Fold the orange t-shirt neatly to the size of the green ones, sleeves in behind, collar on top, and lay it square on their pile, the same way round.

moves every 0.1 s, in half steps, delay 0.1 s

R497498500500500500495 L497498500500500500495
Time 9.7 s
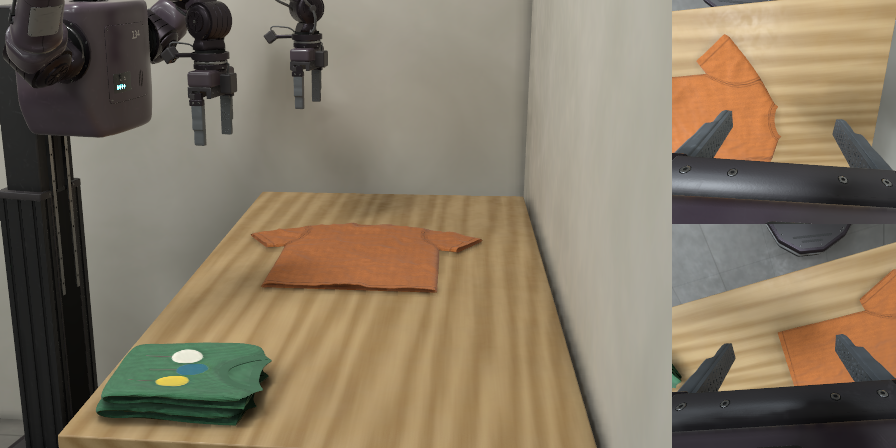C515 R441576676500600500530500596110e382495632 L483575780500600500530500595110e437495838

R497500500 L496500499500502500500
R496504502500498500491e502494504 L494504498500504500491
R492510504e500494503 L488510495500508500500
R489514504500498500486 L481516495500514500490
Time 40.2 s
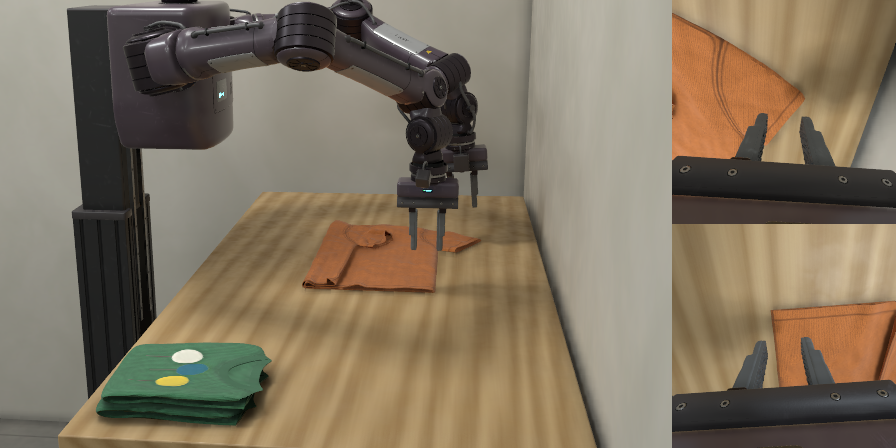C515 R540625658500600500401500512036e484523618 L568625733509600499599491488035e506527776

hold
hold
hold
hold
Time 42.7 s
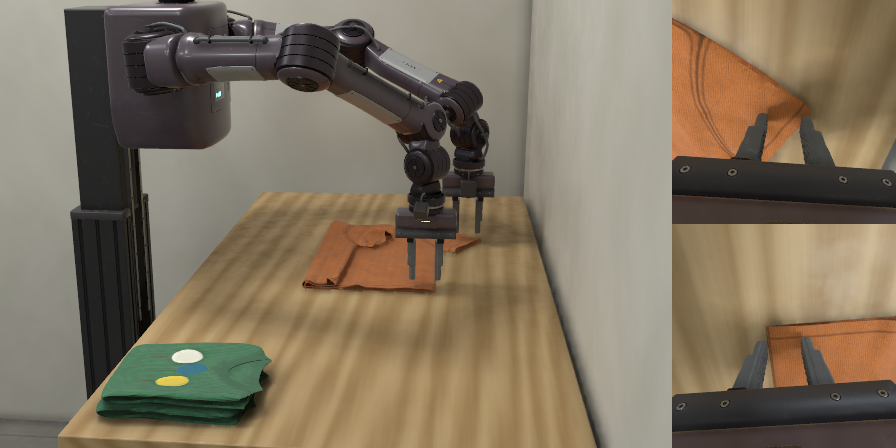C515 R540640657500600500401500512036e486533620 L570640732500600500599500488035e507540762

R496516502 L497516500
R496512502 L496512502
R497510500 L494510501
R497508500 L494508501
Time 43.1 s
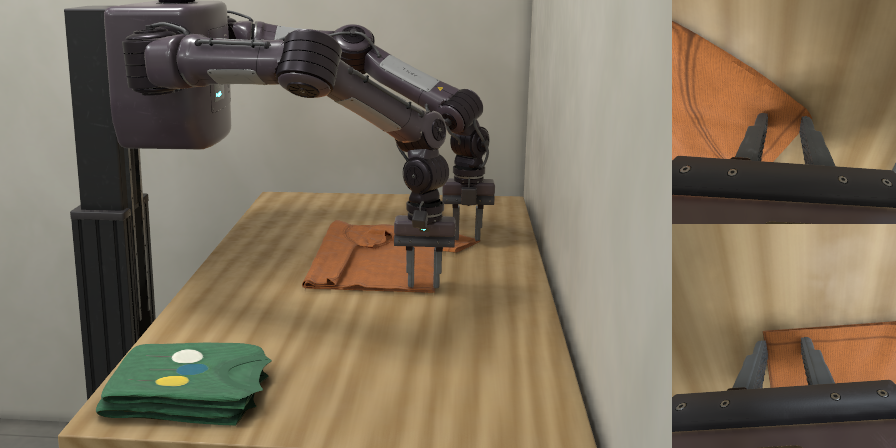C515 R539644657500600500401500512036e486535621 L570644732500600500599500488035e507542761

R497506500 L496504502
hold
hold
R494502501500502500494 L493502502500500500495
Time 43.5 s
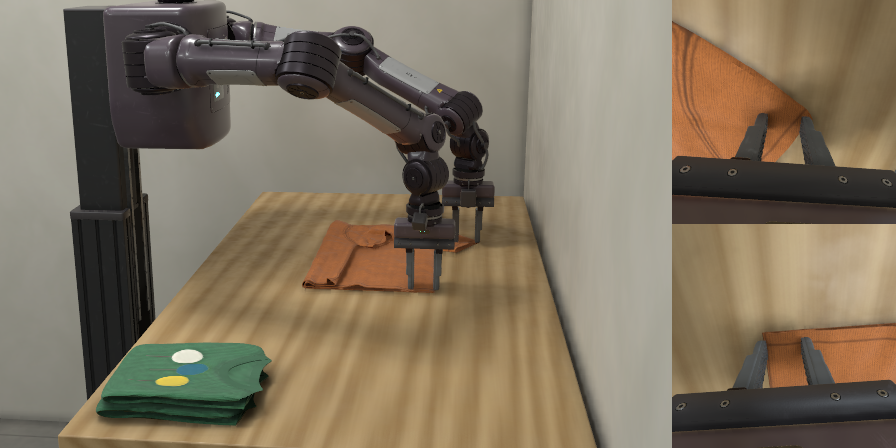C515 R539644657500600500401500512036e487535621 L570644732500600500599500488035e507543760

R492502501500502500490 L490500502500500500490
R490502502 L487500503
R489502501500500500490 L487500503500500500490
R489502501 L487500503
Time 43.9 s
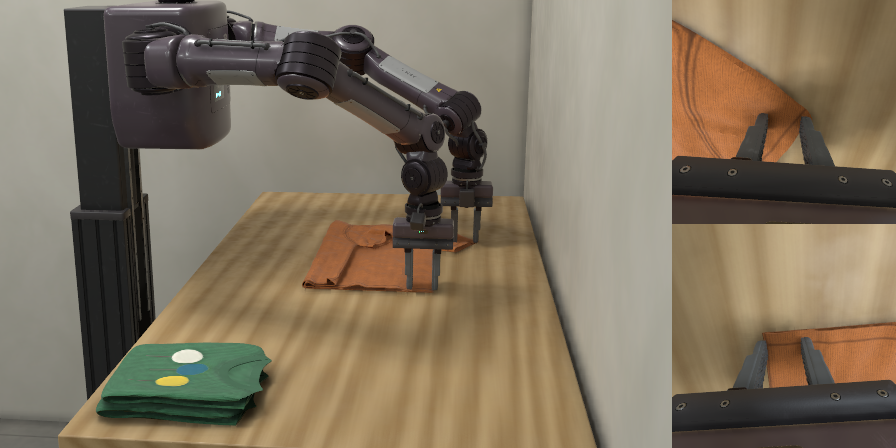C515 R538644657500600500401500512028e486535620 L569644732500600500599500488025e507542762

R492502501500500500490 L489502504500500500490
R492502501500500500490 L490500502
R492502501498500499491 L490500502500500500495
R490502499 L490502502
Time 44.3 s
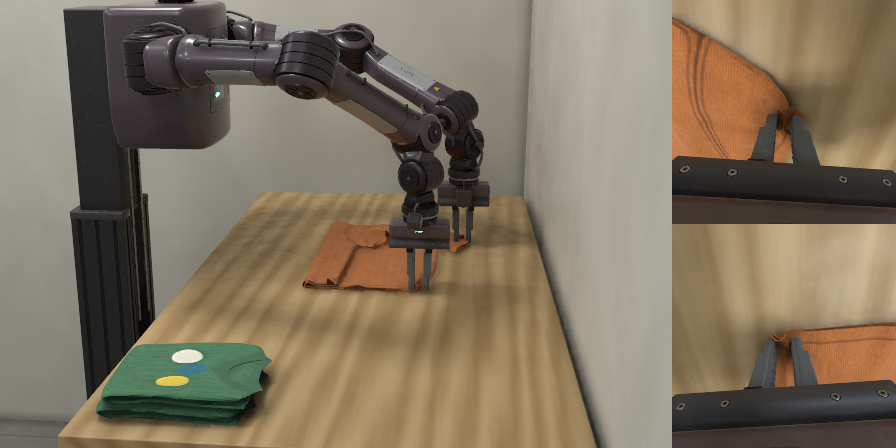C515 R537644658500600500401500512009e486535620 L567644732500600500599500488010e507541764

R490502499500500500497 L490500502500500500497
R490502499 L487500503
R490502499500500500503e502498504 L489502501
R492502501 L492500501e501514496
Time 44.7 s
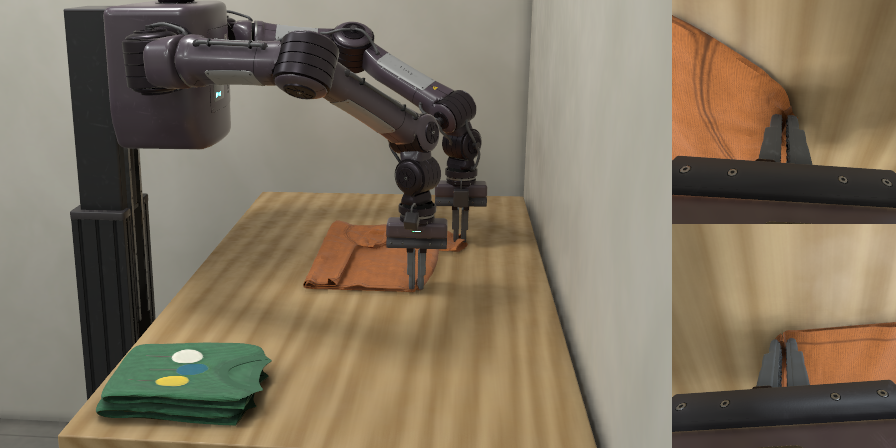C515 R536644658501600500401501512005e485534619 L566644732500600500599500488005e507541766

hold
hold
R496502499500500500495 L496500502500500500495
hold
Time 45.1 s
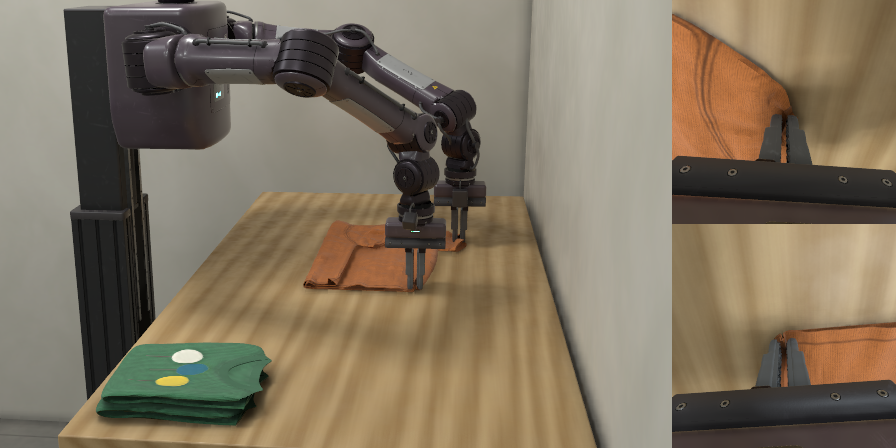C515 R535644658501600500401501512006e485534619 L566644732500600500599500488005e507542767

hold
hold
hold
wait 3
R496500499 L496494502
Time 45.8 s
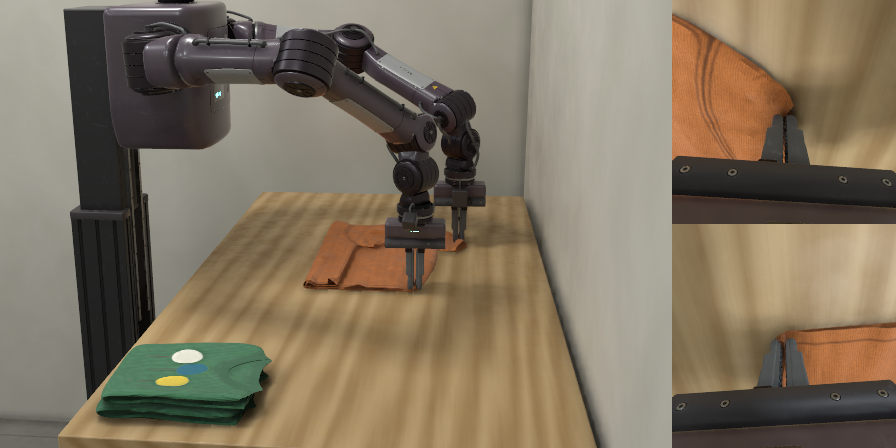C515 R535644658501600500401501512004e485534619 L566644732500600500599500488002e507542767

R496498499500500497500 L496486502500500497500
R497496500499500494500 L496480502
R497492500499502494500 L494476501499500494500
R496490499499502494500 L492474501499500494500
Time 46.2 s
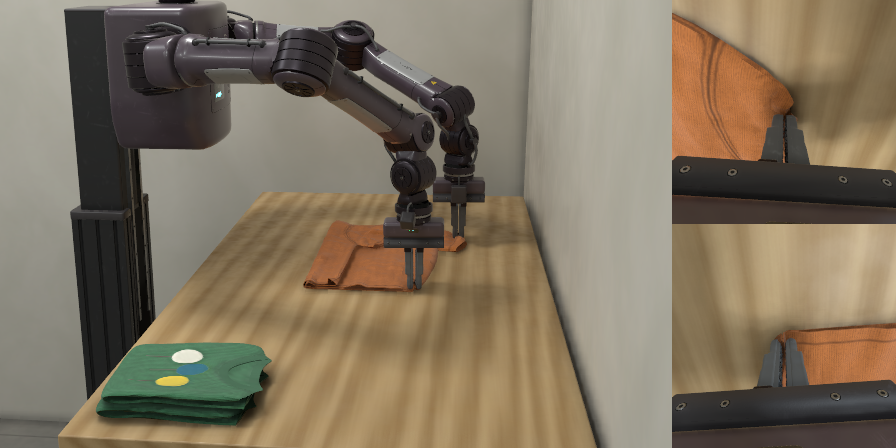C515 R535644658503600500401503512004e485533617 L565641732503600500599497488002e507539771

R494490501499500494500 L489472501499500494500
R496490502499500494500 L486470501
R496488502498500493500 L485468503499500494500
R494488501499500492500 L481470505499500494500
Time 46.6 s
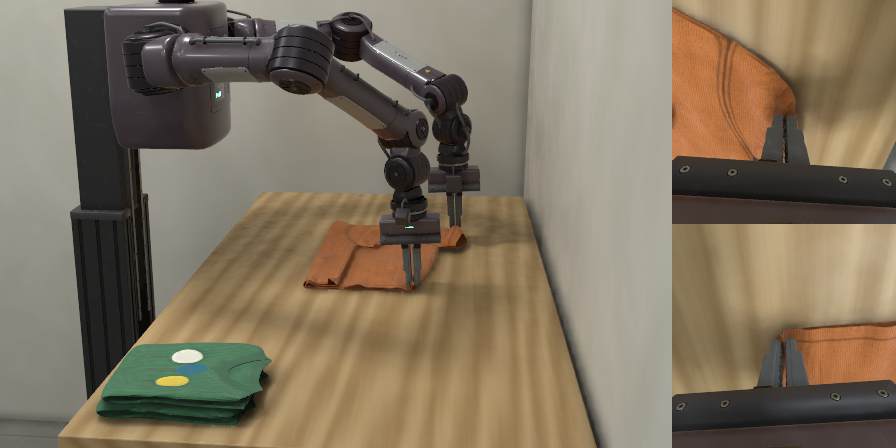C515 R535641658508600499401508512004e483532615 L563635733507600499599493488002e506534777

R492488501499500492500 L478468505499500494500
R492488501499500492500 L473468504499500494500
R492490501498500490500 L471468504498500493500
R492490501498500490500 L466470503498500493500
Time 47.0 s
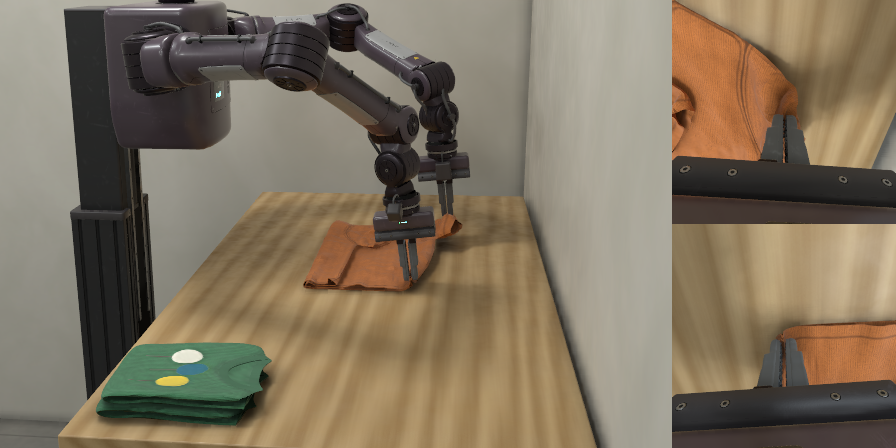C515 R533639658515599498402515512004e481530612 L558628733512599499599488488002e504530786

R489490501499500492500 L463472503499500492500
R489490501501500490500 L459476505501500493500e488482527
R489492501499500489500 L456476505498500493500e486482530
R487492500498500490500 L452480507498500493500
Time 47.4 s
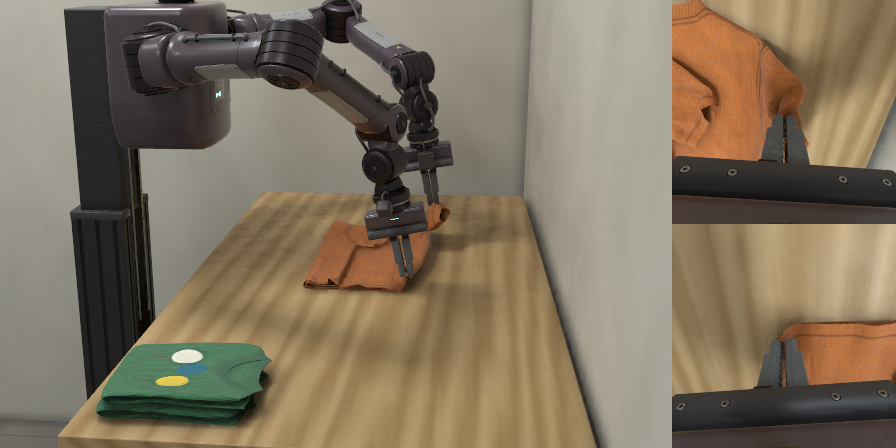C515 R531637658522597497403522512004e479529609 L549622734518598498598482488002e500526794

R486492501498500490500 L450484507499500492500
R487494503499500489500 L450488507499500492500
R486496501499500489500e495498493 L448490506499500492500
R486498501499500489500e498494499 L448494506499500494500
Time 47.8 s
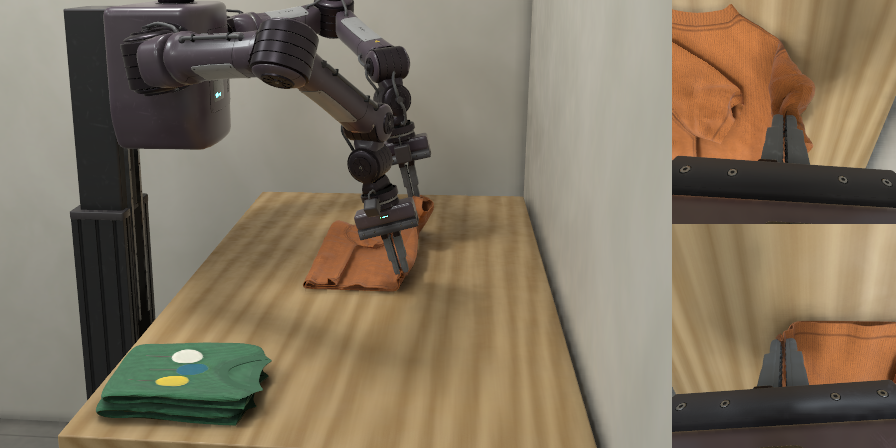C515 R529636659530595496405530512004e477529607 L538620736524597497596476488002e496525802

R486498501498500490500e497496497 L448500506499500494500
R486500501498500490500 L448506506499500492500
R487500500499500489500 L451508506499500492500
R487502500501500490500 L454510506499500492500
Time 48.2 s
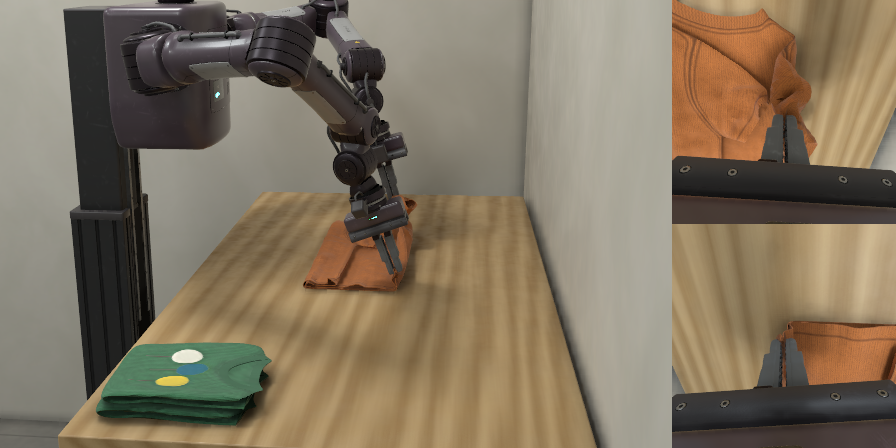C515 R526636659537593495408537511004e476529605 L528621737530595496595470489002e493526806

R489502501499500492500e495518491 L455514504499500492500
R490504502498500490500e495526491 L458518504499500492500
R489506501498500490500e492524491 L462518505498500493500
R490504499499500489500e494514492 L465522505499500494500
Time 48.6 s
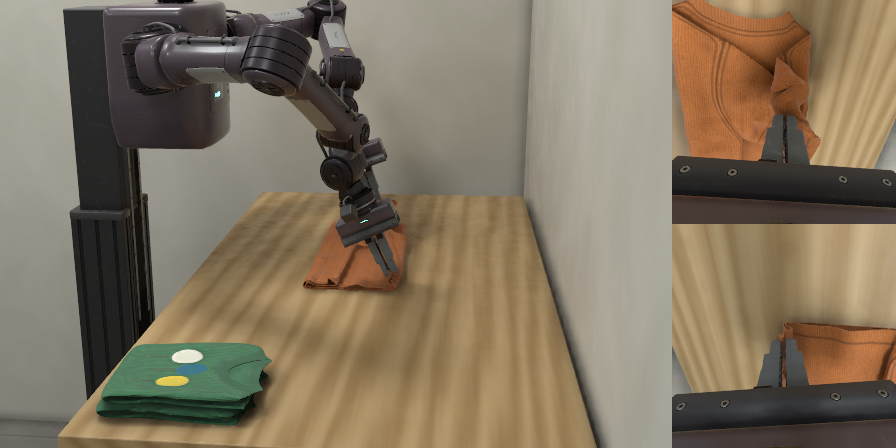C515 R524637659543590494411544511004e475533603 L519624738535593496593465489002e492528809

R492504501501500490500 L469522503501500493500
R492506501499500492500 L473524504499500492500
R494506501499500492500 L477524502498500493500
R494506501499500492500 L480524502499500494500e505512494
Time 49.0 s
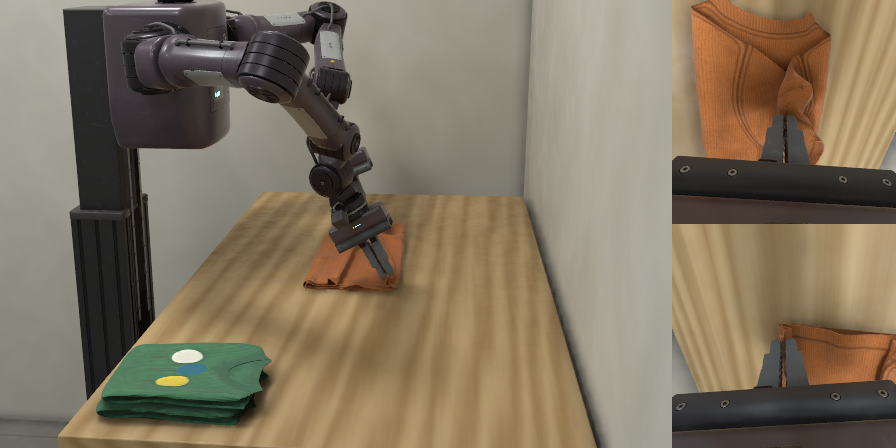C515 R522639659549587494414550511004e474534602 L513630739540591495591460489002e492532809

R494506501498500493500e497520495 L485524503499500494500
R494506501498500493500e494526492 L489522501499500494500
R496506499498500493500e495522491 L490522499499500494500
R497502500499500494500 L492518501499500494500
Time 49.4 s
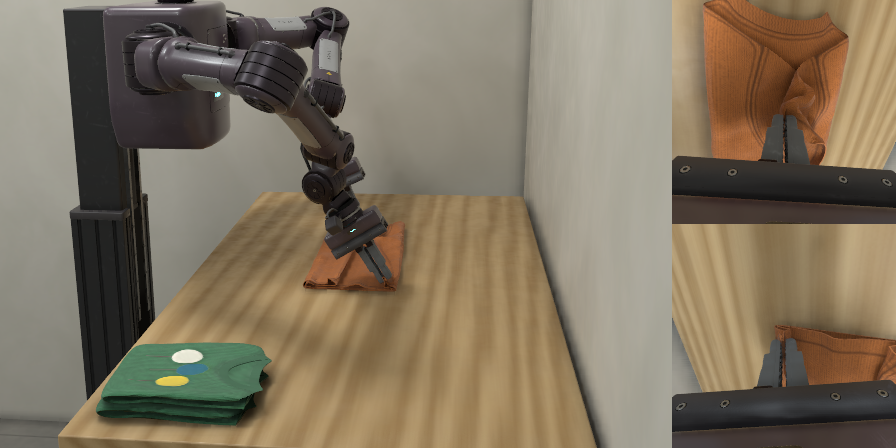C515 R522640659554584493417554510004e472538601 L511635739544590495589456489002e493535808

R499502502499500494500 L494518501499500494500
R497504500499500494500 L497516500
R497504500499500494500 L497512500500500497500e496518505
L497506500
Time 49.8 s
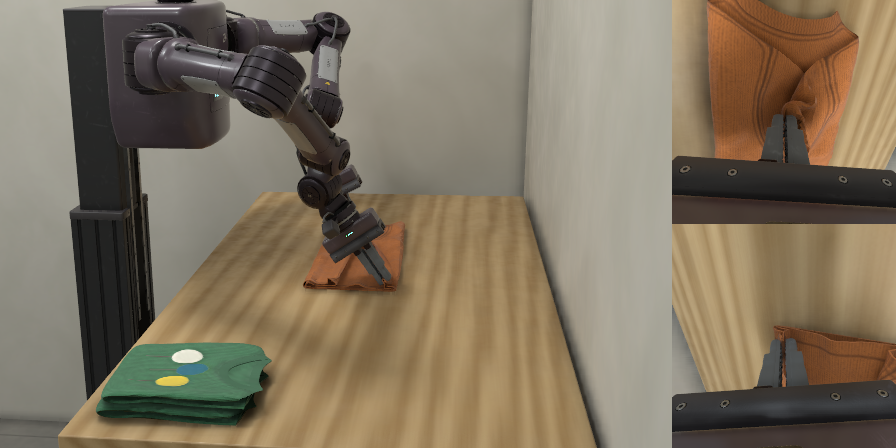C515 R522641659557582493419557510004e472540600 L510639739546588495588453489002e493539808

hold
hold
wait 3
L501498498
hold
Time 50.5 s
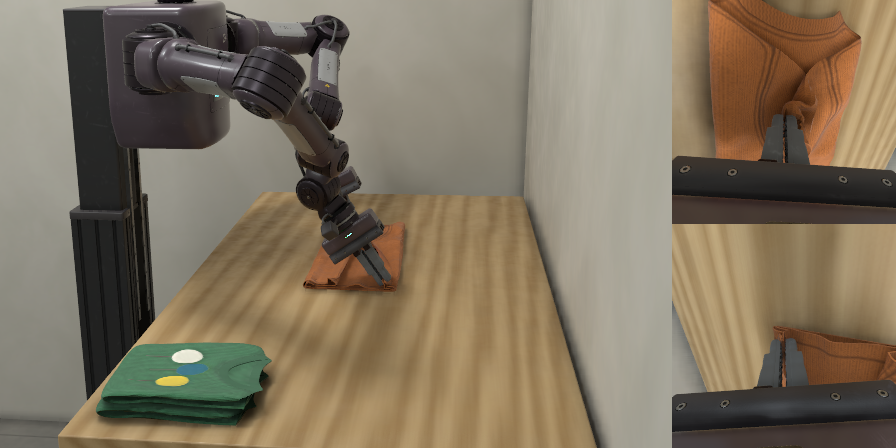C515 R522641659557582493419558510004e472540600 L510639739547588495588453490002e493539808

hold
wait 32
R500498500500500503500 L496500499
R500498500501500506500 L493500499
R500498500502500507500 L489500501
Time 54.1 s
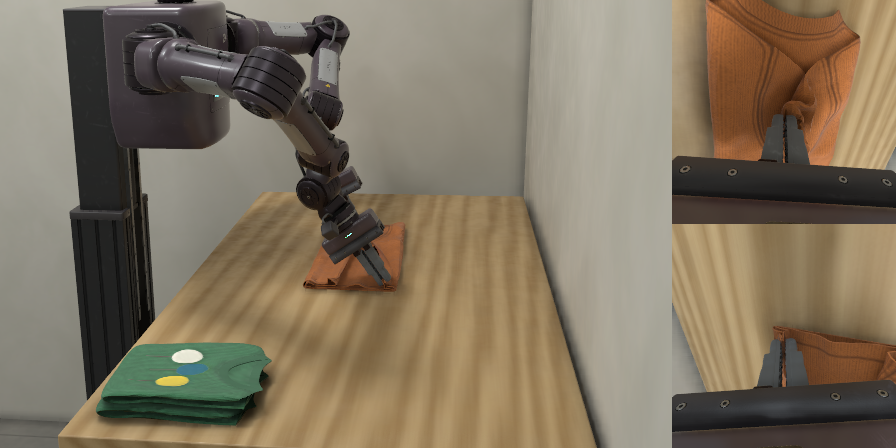C515 R522641659556583493418556510004e472539600 L510639739547588495588453490002e493539808

R497498500502500510500 L489498501
R497498500503500513500 L490498502
R497498500501500514510 L492500501500500500510
R496498499500500516504 L493500499500500503506
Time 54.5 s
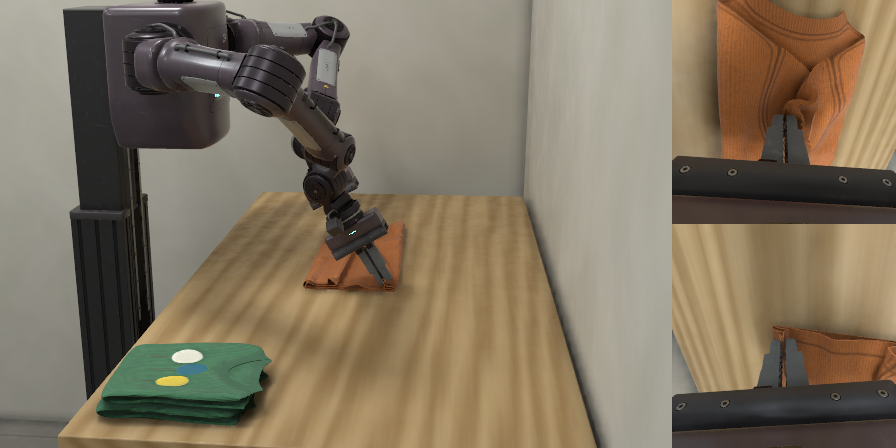C515 R522641659549587494414549511004e472539601 L508639739547588495588453490002e493540808

R494498501502500517506 L494498501501500506508
R494498501503500518500 L496498502501500508500
R492498501502500520511 L494498501501500514507
R492498501502500520500 L493496499503500518500
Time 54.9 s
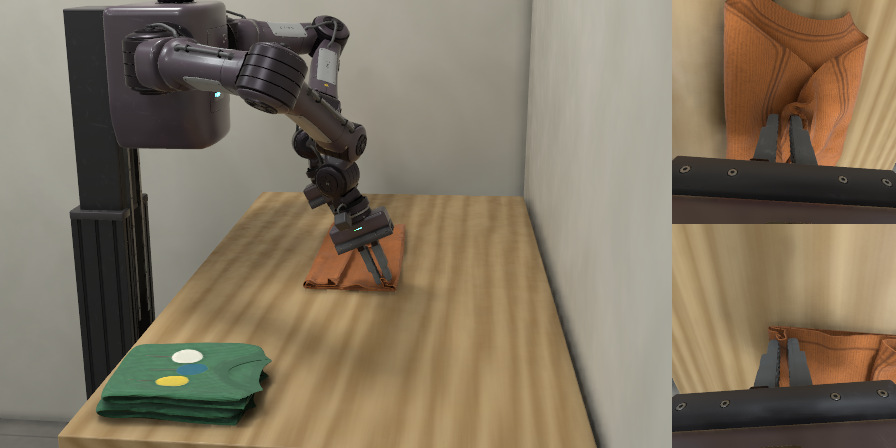C515 R521641659537593496408537512015e474538602 L507639740542591495590458489011e493539808

R493498502503500521504 L492496501502500520515
R494498501502500523500 L492498501502500520500
R494498501502500523505 L493498502503500521505
R493498502503500521500 L494498501503500521500
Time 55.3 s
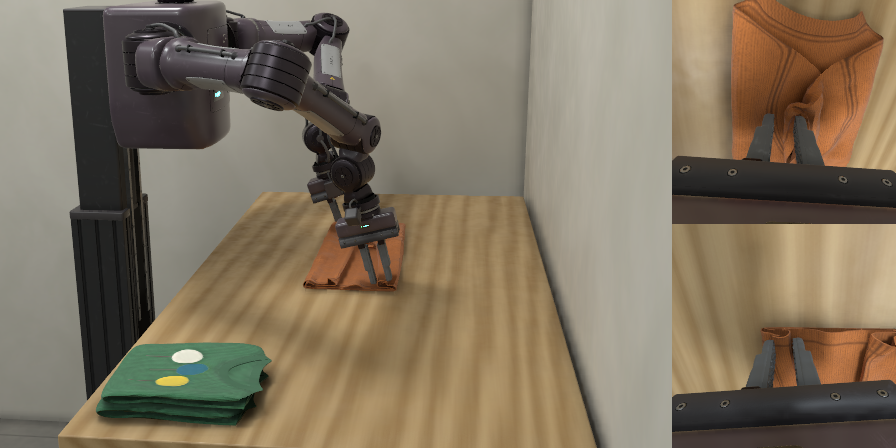C515 R520641660521598497403521512024e476537604 L506639740527596497595472489026e493537808

R492498501503500518500e514494514 L493498499502500517500
R492498501503500515500 L490498499501500514500
R489500501503500515500 L489500501503500515500
R484502500502500517500 L486500501503500515500
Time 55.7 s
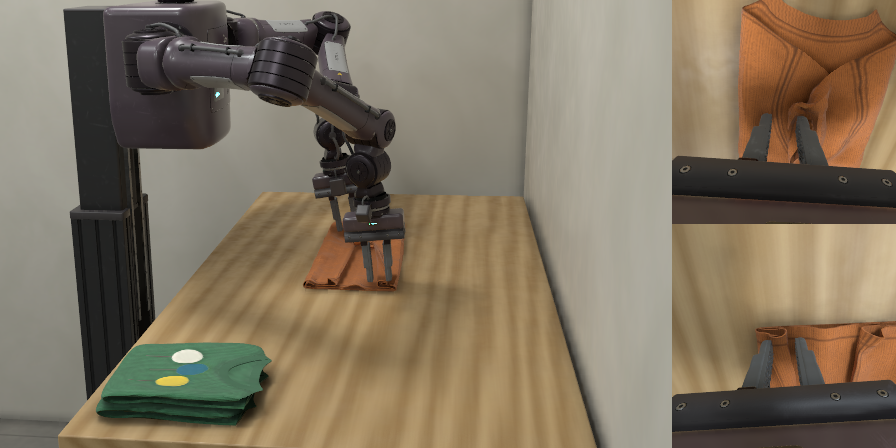C515 R518641660507600499401507512024e477536606 L505639740514599498598485489026e494537807

R483500502502500517500 L486500501501500514500
R479500503501500514500 L483502502501500514500e506496492
R476500504501500514500 L482502503501500514500
R475500502501500514500 L482500503501500514500
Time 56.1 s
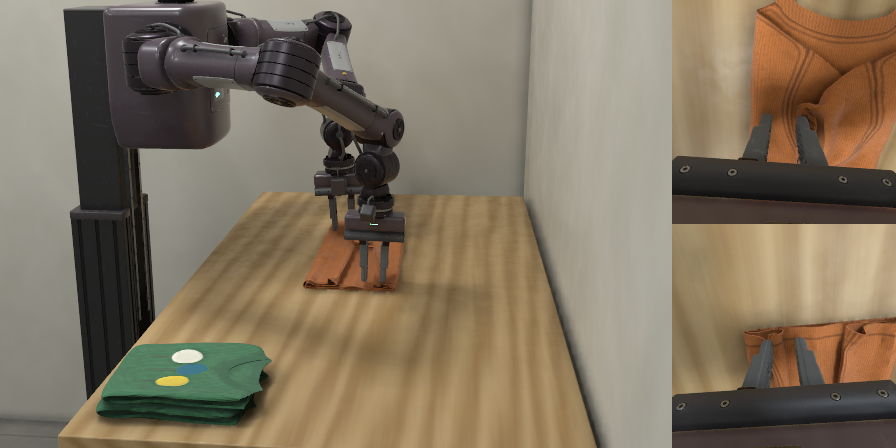C515 R514641660495600501401495512024e479537608 L502639740503600500599497488026e495536806

R477500502503500513500 L480500502503500513500
R477500502501500511500 L482502500502500510500
R479500500501500508500 L483502502501500508500
R482500503502500507500 L486500501501500506500
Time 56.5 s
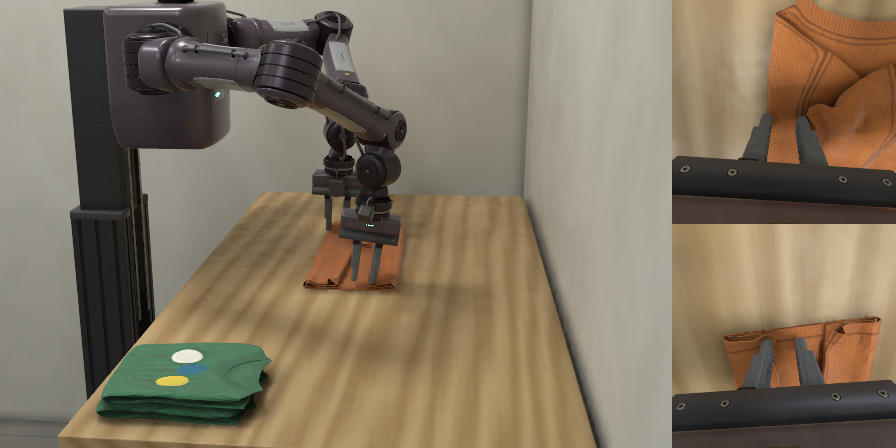C515 R510641661486599502402486512024e479538609 L498640740494600501599506488026e495537805

R485498503501500506503 L489498501500500503503
R489492501500500500500 L490492502
R490484499498500496505 L493486502500500500504
R492472501499500492500 L493474499500500497500
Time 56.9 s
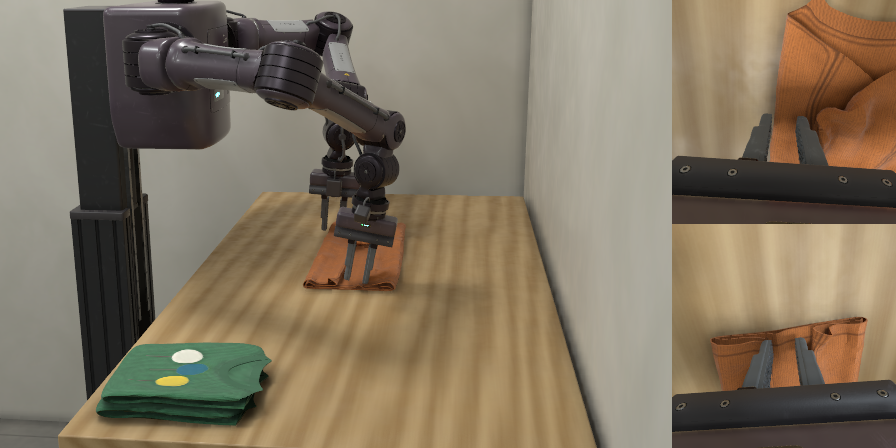C515 R507641661484599502402484512025e478537608 L496639741492600501599508488026e495536805

R494462501499500489500 L493466499499500494506
R494456501499500489500 L494460501499500492500
R494452501497500487505e487474487 L493458502499500492500
R494454501497500487500e489472491 L494458501499500494500
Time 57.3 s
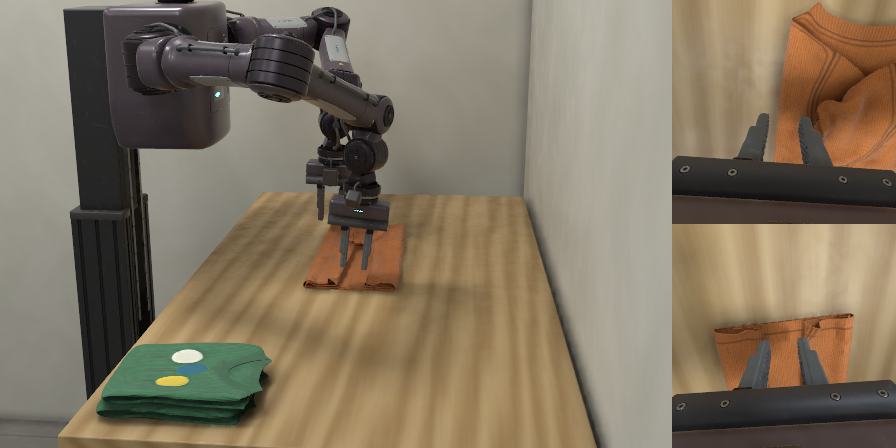C515 R506632661492600501401492512034e475532604 L495631741497600500599503488032e493533808

R497458500499500489500 L496462502501500496504
R498470499499500492500 L498472499500500497500
R498480499499500494500 L498482499500500497500
hold
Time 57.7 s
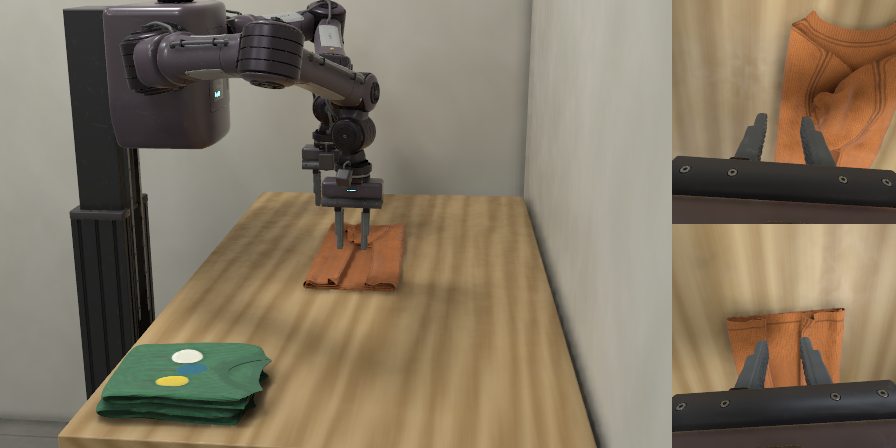C515 R506624661500600500401500512034e473528601 L494624741500600500599500488036e492529809

R497496500500500500503 L497496500
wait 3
R497500500500500500503
R497500500500500500503
R499500502500500500503
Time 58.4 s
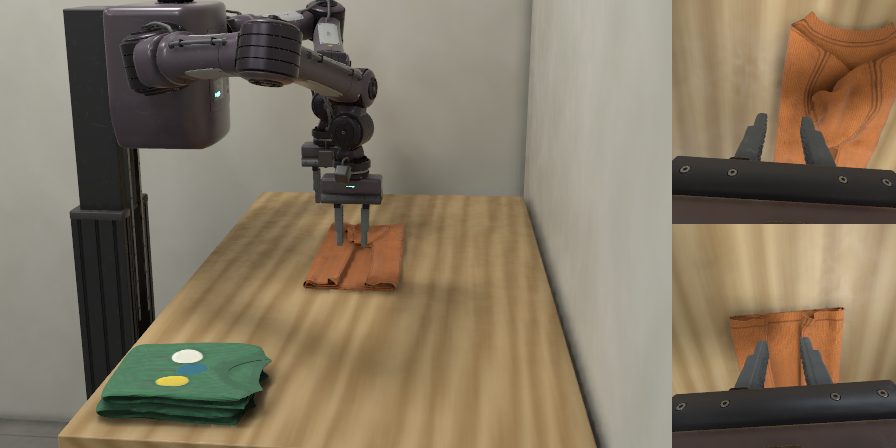C515 R506624661500600500401500512034e472528601 L494624741500600500599500488036e492529809

R500498500500500500503
R498498499
hold
hold
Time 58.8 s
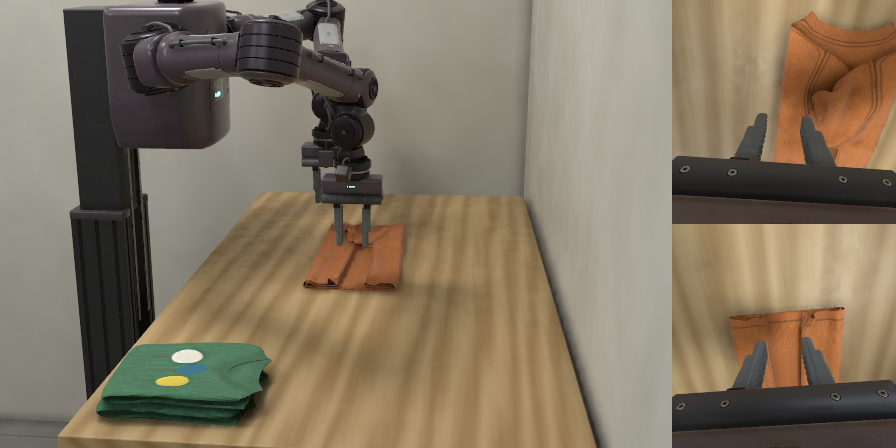C515 R506624661500600500401500512037e472528601 L494624741500600500599500488036e492529809

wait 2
B499503497
B496512488
B492525475
B488538464
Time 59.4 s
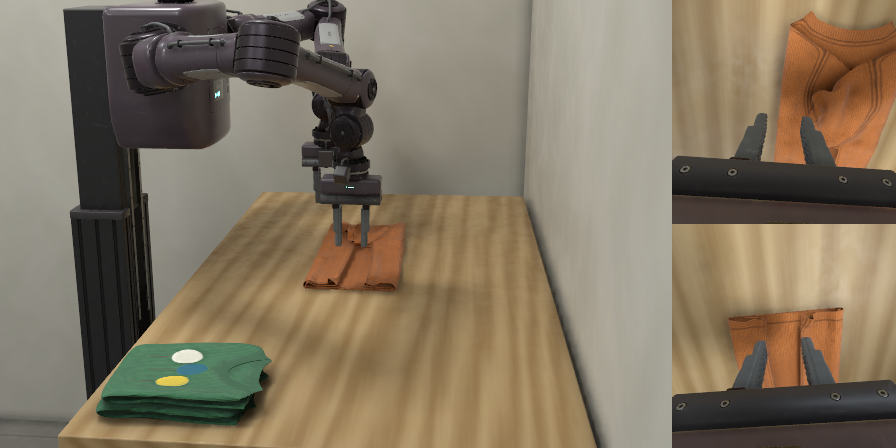C515 R504624661500600501401500515037e467528604 L495624741500600501599500486036e494529811

B485548455
B484555449
L500500503 B484558445
B484557446
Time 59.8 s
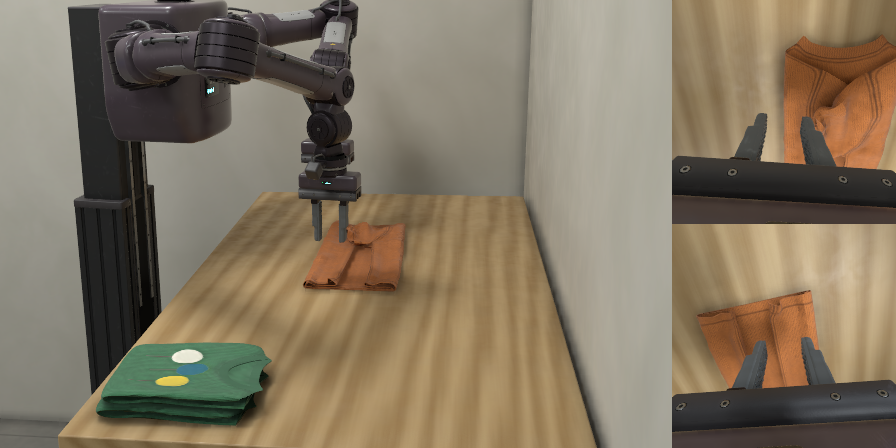C515 R492623672500600500404500529037e447528621 L494623753500600500596500472036e505529821

B485552449
R498500499 B487545456
B490535465
B493524477
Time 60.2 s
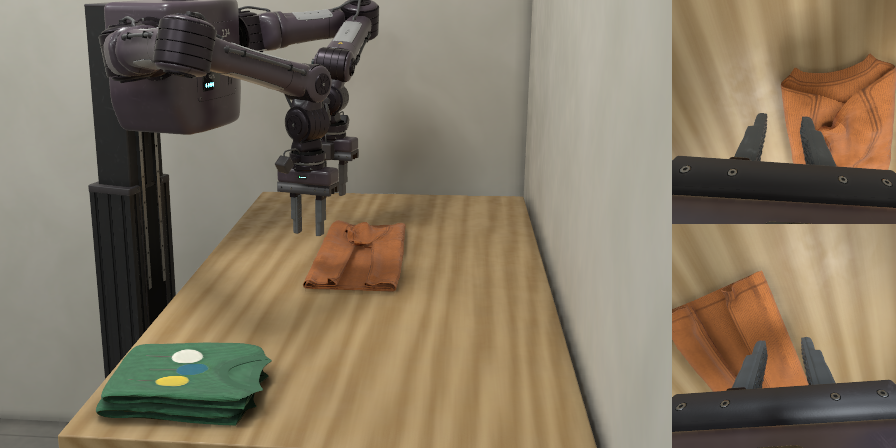C515 R483623683500600500410500543037e432528637 L497624762500600500591500458036e517529828

B497511490
hold
hold
hold
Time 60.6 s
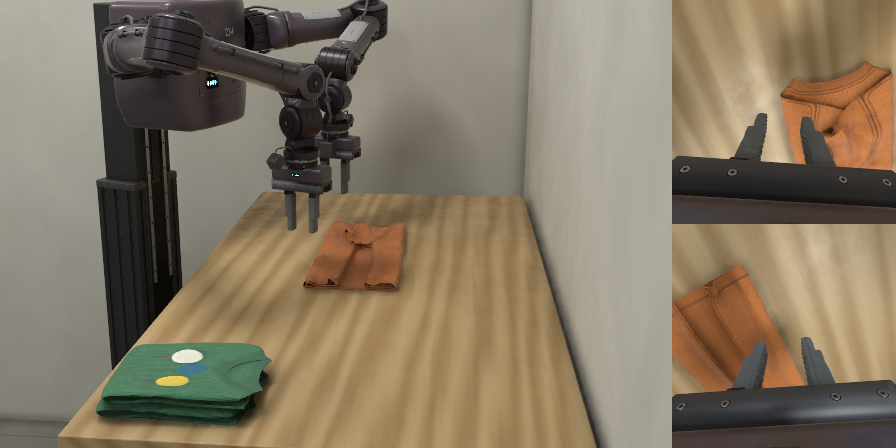C515 R482624684500600500411500545037e430528639 L498624763500600500589500455036e519529828

hold
hold
hold
hold
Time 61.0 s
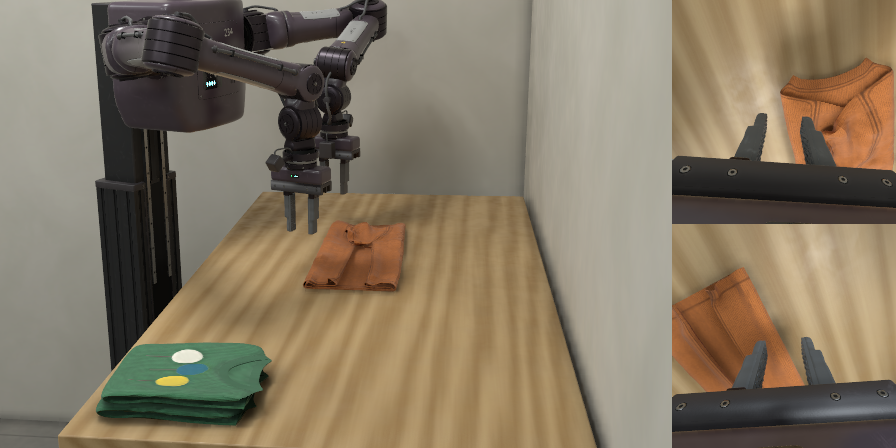C515 R482624684500600500411500545037e430528639 L498624763500600500589500455036e518529829

hold
hold
R499500504500502500500 L500500500500502500500
R501500511500504500500e514488509 L503500500500504500500
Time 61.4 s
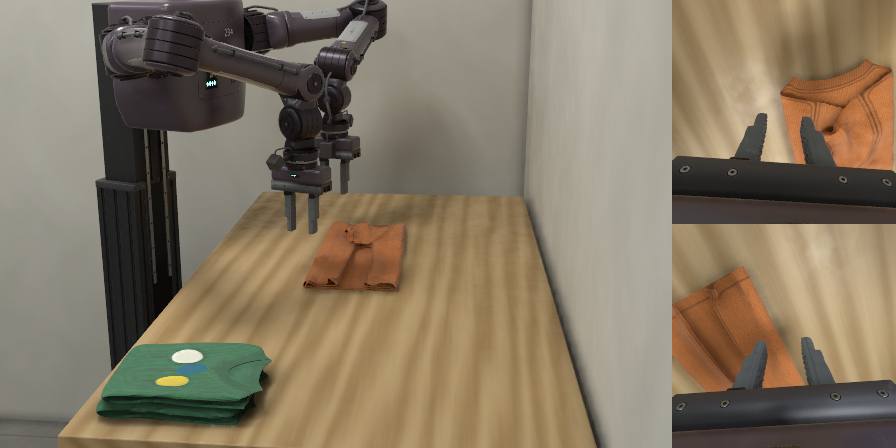C515 R482624684500600500411500545037e430528639 L498624763500600500589500455036e518529829

R502500520500508500500e521480515 L507500501500508500500
R504500529500512500500 L511500499500512500500
R505502538500516500500 L515502497500516500500
R507502542500520500500 L518504497500520500500
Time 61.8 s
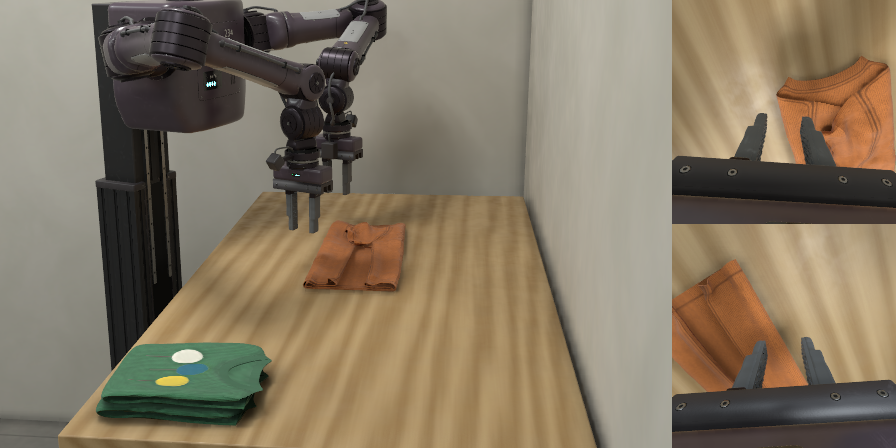C515 R483624689500600500414500552037e435526643 L500624763500600500586500449036e518529829

R509504549500522500500 L523504498500522500500
R509504555500524500500 L525504498498524499500
R510504560500528500500e547500537 L527504496498528499500
R510504566500530500500e551488545 L529504496500530500500
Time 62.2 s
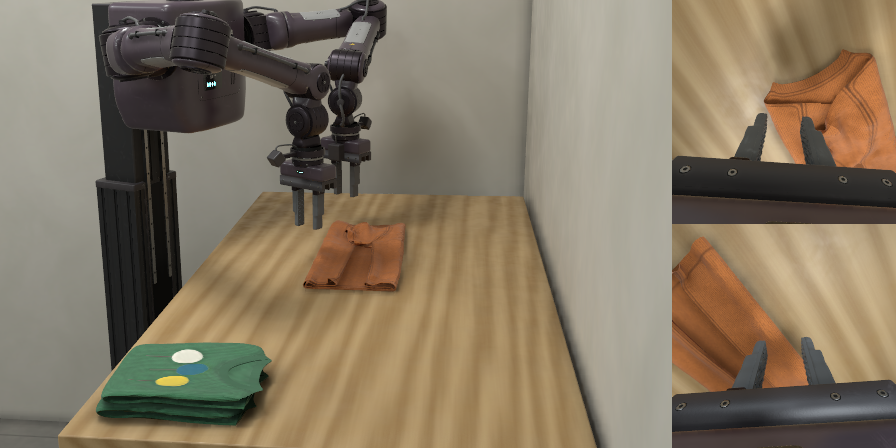C515 R485625700499600500425500566037e444528649 L506625762500600500575500434036e518529829

R513504568498530499500e551496548 L531506494500530500500
R512506570500532500500e548514548 L532506493500532500500
R512506573501534498500e544518547 L534506494500534500500
R512506573501534498497e543510554 L534506494501534498500
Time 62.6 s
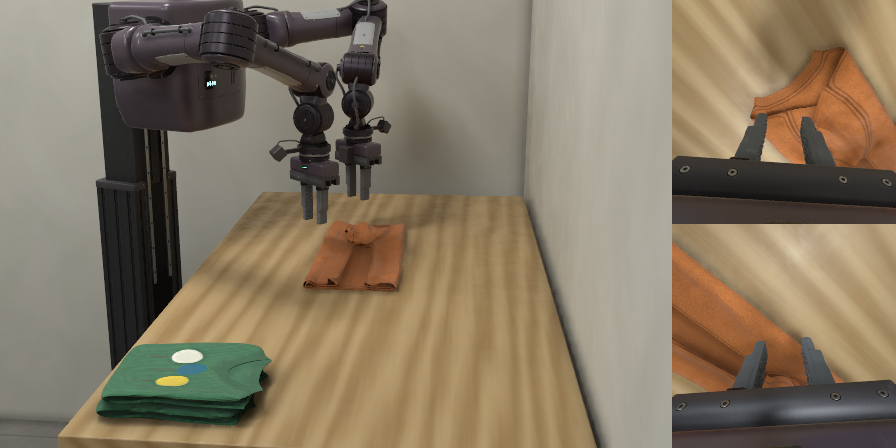C515 R488627716500600500443500582037e455529659 L513627761500600500557500418036e519529828

R511506574500534500497e542510559 L534504494500534497500
R512506576500534500497e540516562 L535504493498534499500
R512506573500534500500 L534506494500534500500
R512506570501532498500e530508561 L532504493500532500500
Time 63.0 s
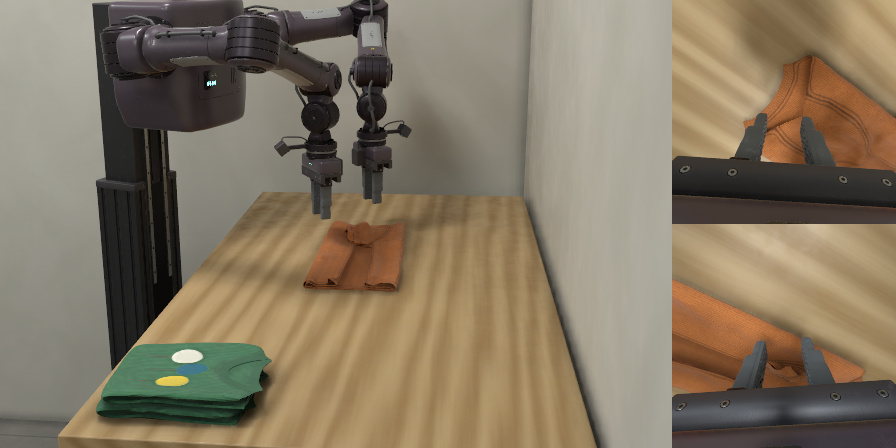C515 R491628733500600500466500594037e464532673 L521628760500600500534500406036e519528826

R512506567501530498500e527496567 L530504492500532500500
R511504564500530500497e523502563 L529504493500530500500
R510504560500528500500 L527506496500528500500e503498484
R508504556501526498500 L524504496500526500500
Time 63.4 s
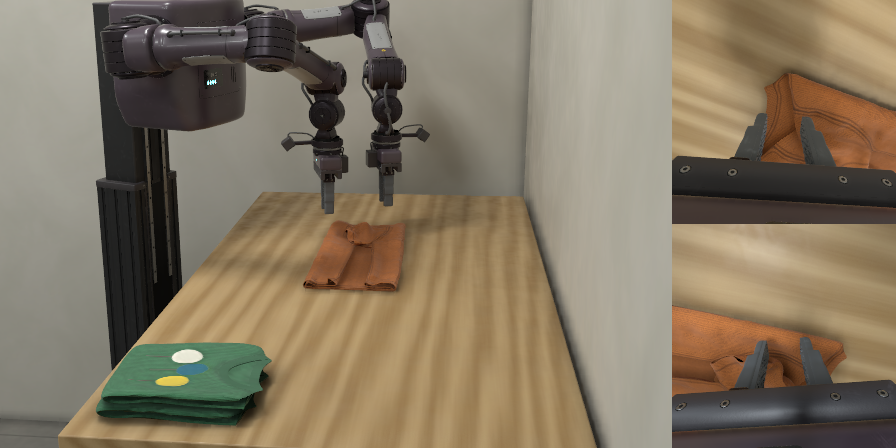C515 R494630747500600500489500599034e469533687 L529630759500600500511500401036e520528824

R507502550501524498500 L522500492500524497500
R505504544500520500500 L518504494501520498500
R506502536500516500500 L515502497500516500500
R504502529500514500500 L513502497500514500500
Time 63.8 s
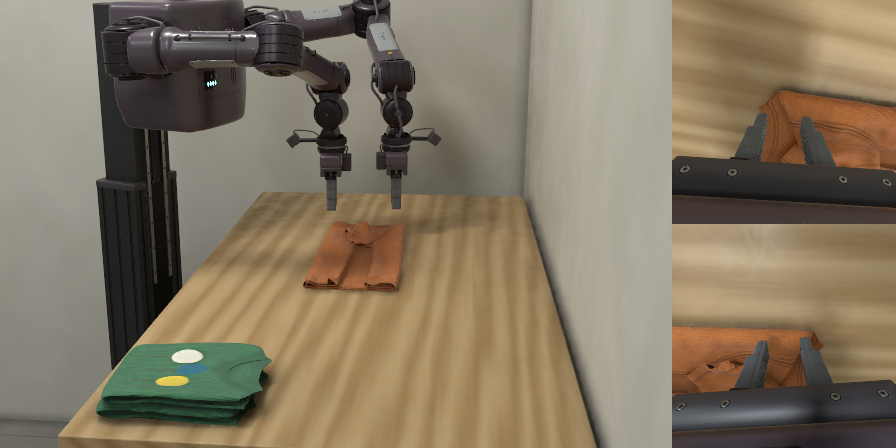C515 R497631758500600500506500600034e471536696 L534631757500600500493500400036e520527821

R502500520500510500500 L507500498500510500500
R498500512501506498500 L503498497
L501498498498502499500
R497498500
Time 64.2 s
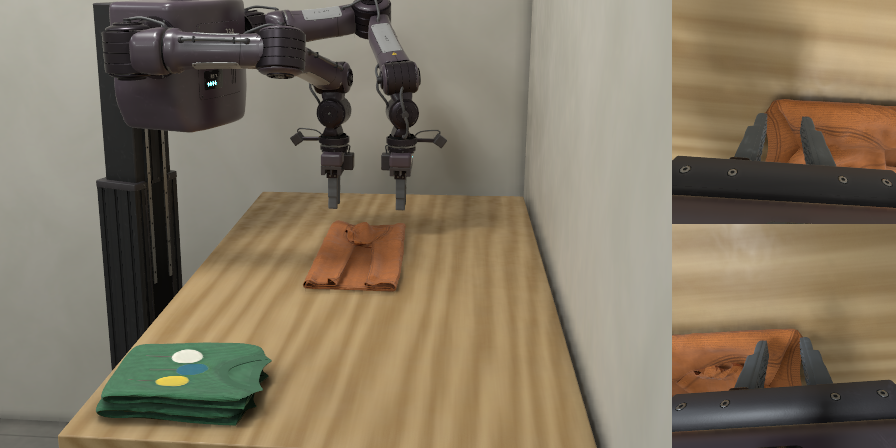C515 R497631762500600500513500599034e471537698 L536631757500600500487500401036e520527821

R498498499
hold
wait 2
R497498497 L496498499
hold
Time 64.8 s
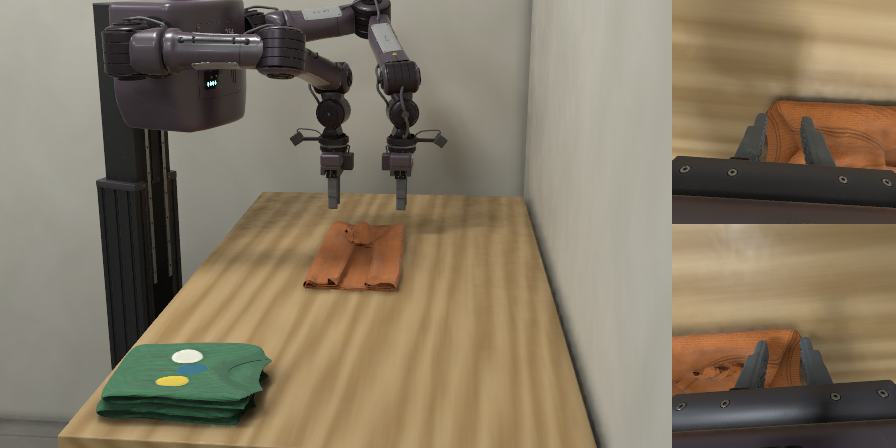C515 R498631762500600500513500599034e471537698 L536631757500600500487500401036e520527821

hold
hold
hold
Re498520496 L497498497
Re500532497
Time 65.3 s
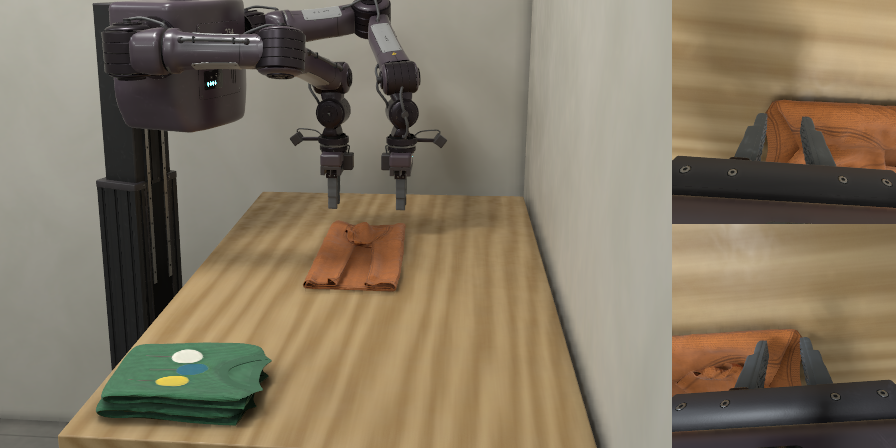C515 R498631762500600500513500599034e471539698 L536631757500600500487500401036e520527821

R497502497e500532500 L498500499
R498506499497498500500e499520507 L497506500
R501512498 L496512499
R501522498497498500500 L494520498497500500500
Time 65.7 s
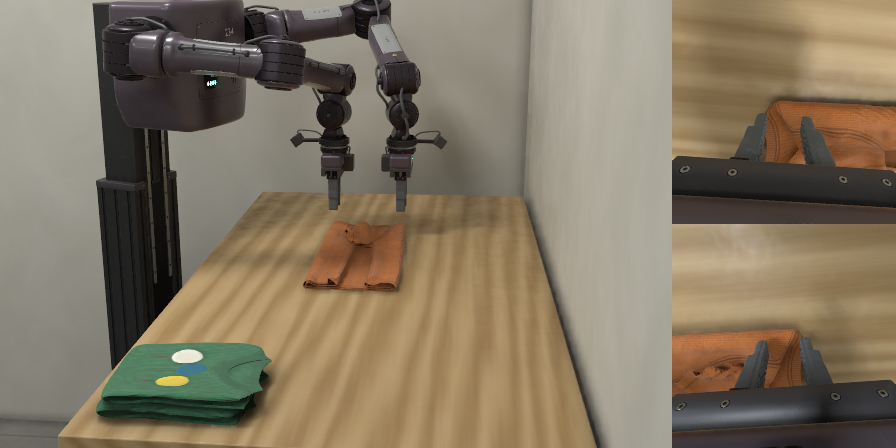C515 R498633762500600499512501599034e471543698 L536633757500600500487500401036e520528820

R503528497496498499500 L495526496494500501500
R503530500496496499500 L497530497494500501500
R504528498497496500500 L496530499
R503524497497498500500 L497524497497500500500
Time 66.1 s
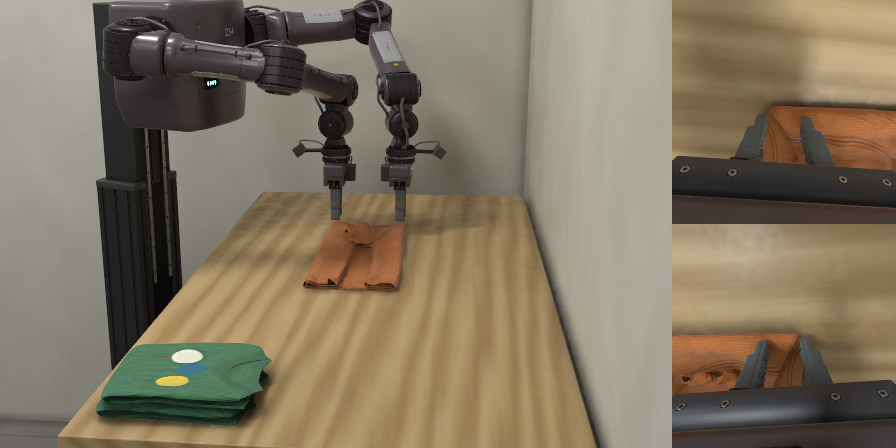C515 R499639762500600496510504599034e471546702 L535639756499600496487496401036e521531821

R500520497497500500500e498518514 L495520496497500500500
R497514500e498516509 L496514499
R497510500e499512507 L497510500
R497508497e499514502 L498506499500500500497
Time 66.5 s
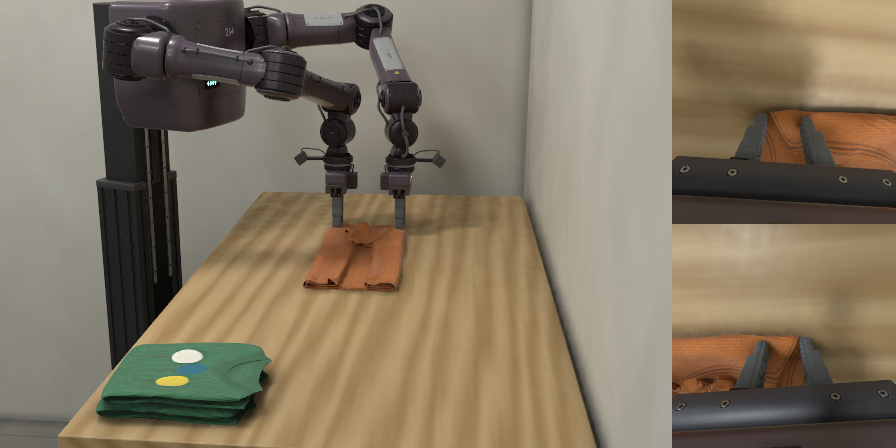C515 R500643762499600495510505599034e470549703 L535643756499600495487495401036e521534820

R497506497e499512502 L498506499500500500508
R498504499e499510504 L497504500
L497502500
hold
